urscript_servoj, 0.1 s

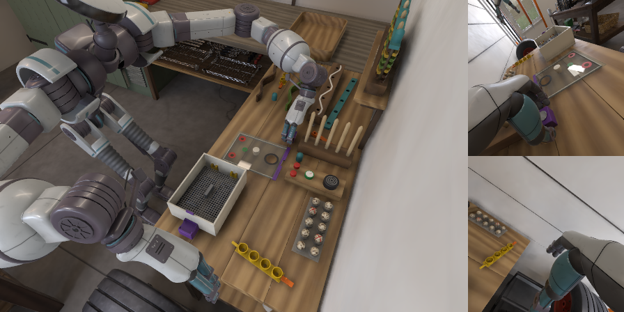R joints 135 74 -84 100 -100 74 -154, 750 -484 284, -1 0 -100, 100 0 -1, 119, tips 21 -14 152, 30 130 154, 6 130 155. L joints 116 52 -89 85 119 -65 -64, 777 233 35, 0 0 -100, -2 100 0, 54, tips 21 -21 153, 34 -95 155, 9 -96 154. Torso joints 352. Base. Camera 930 -586 880, -29 56 -78, 90 44 -2
servoj([2.3533, 1.2995, -1.4599, 1.7476, -1.7413, 1.2973, -2.6799]) # right
rq_move(0) # right
set_thumb([0.021, -0.014, 0.152]) # right
set_index([0.030, 0.130, 0.154]) # right
set_middle([0.006, 0.130, 0.155]) # right
servoj([2.0263, 0.9020, -1.5613, 1.4900, 2.0771, -1.1408, -1.1088]) # left
rq_move(140) # left
set_thumb([0.021, -0.021, 0.153]) # left
set_index([0.034, -0.095, 0.155]) # left
set_middle([0.009, -0.096, 0.154]) # left
set_torso([0.352])
set_base([0.000, 0.000, 0.0000])

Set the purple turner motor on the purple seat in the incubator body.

rq_move(179) # left
set_thumb([0.021, -0.032, 0.153]) # left
set_index([0.034, -0.085, 0.155]) # left
set_middle([0.009, -0.085, 0.154]) # left
set_base([0.000, 0.000, 0.0001])
